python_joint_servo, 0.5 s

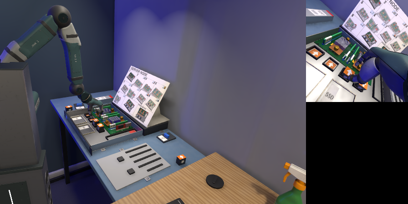R joints 68 40 137 -34 6, 237 -384 927, 6 1 -100, 30 -95 1, 22, tips 15 21 124, 15 72 126, 7 44 74. Torso joints 766. Base. Camera -938 -300 1548, 86 -33 -40, -32 -94 9
arm.servo_j([1.182, 0.700, 2.385, -0.601, 0.100])
arm.gripper.move(0.022)
arm.move_thumb(0.015, 0.021, 0.124)
arm.move_index(0.015, 0.072, 0.126)
arm.move_middle(0.007, 0.044, 0.074)
torso.move(0.766)
base.move(0.000, 0.000, 0.000)

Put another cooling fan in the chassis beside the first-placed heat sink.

arm.servo_j([1.185, 0.699, 2.385, -0.601, 0.097])
base.move(0.000, 0.000, -0.158)
